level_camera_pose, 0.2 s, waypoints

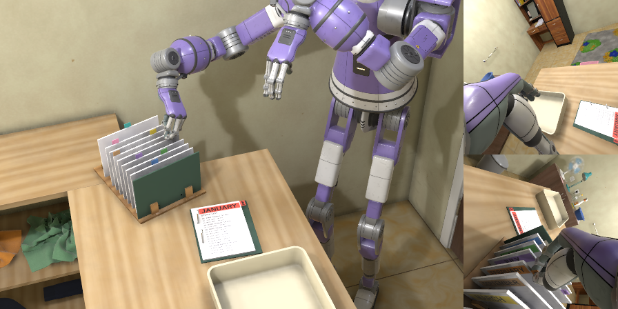R -233 1208 1626, -35 90 -25, 57 0 -82, 0, tips 15 39 124, 23 51 125, 6 52 124, -10 41 63. L 85 903 1425, 0 100 0, 49 0 87, 96, tips 15 12 123, 21 -106 124, 4 -106 125, -13 -107 122. Base. Camera 1378, -2 62 78, 100 4 0
R442802656465590475557500418000t500500500i500500500m500500500r500500500 L521726606500600500549500587096t500500500i500500500m500500500r500500500 B500500500

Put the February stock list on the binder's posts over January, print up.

R446800659464590475557500418000t501511496i499494498m500496498r500500495
